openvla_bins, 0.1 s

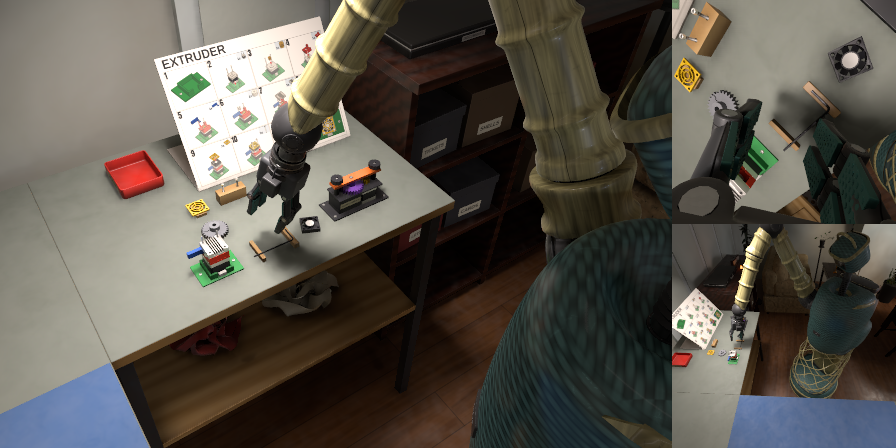R -129 -25 1190, -27 60 75, 82 56 -15, 55. Base. Camera 895, 2 -73 -68

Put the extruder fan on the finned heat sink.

137 127 135 121 144 146 126 128 128 128
